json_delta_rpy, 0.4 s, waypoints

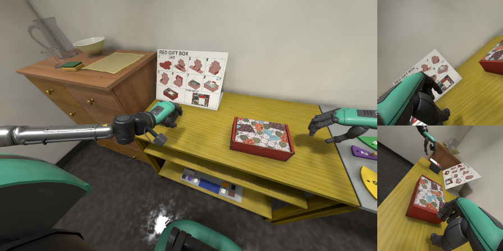R 577 -270 839, 5 20 -98, 24 95 20, 36, tips 15 22 124, 21 73 126, 4 72 125, -12 73 121, -27 75 109. L 481 239 863, 49 -11 -86, -85 17 -50, 22, tips 15 -20 125, 16 -71 125, 7 -43 73, -10 -40 65, -21 -39 59. Base. Camera 168 33 1223, 60 30 -74, 37 -92 -8

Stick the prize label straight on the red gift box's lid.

{"right": {"position": {"x": 0.2, "y": 0.0, "z": -0.4}, "thumb": {"thumb_x": -0.1, "thumb_y": -0.1, "thumb_z": 0.0}, "index": {"index_x": 0.0, "index_y": 0.7, "index_z": 0.0}, "middle": {"middle_x": 0.5, "middle_y": -0.4, "middle_z": 0.0}, "ring": {"ring_x": 0.0, "ring_y": -0.1, "ring_z": 0.0}, "little": {"little_x": 0.0, "little_y": -0.2, "little_z": 0.0}}, "left": {"position": {"x": -11.8, "y": 83.4, "z": -9.0}, "rotation": {"roll": -1.1, "pitch": -6.8, "yaw": 0.6}, "grip": 0.25, "thumb": {"thumb_x": -0.1, "thumb_y": 0.9, "thumb_z": 0.6}, "index": {"index_x": 0.0, "index_y": -2.7, "index_z": -0.3}, "middle": {"middle_x": -0.2, "middle_y": 0.0, "middle_z": 0.8}, "ring": {"ring_x": 0.0, "ring_y": 0.0, "ring_z": 0.9}, "little": {"little_x": 0.1, "little_y": 0.0, "little_z": 0.9}}, "base": {"forward": -0.1, "left": -0.1, "turn_left": 0.0}}
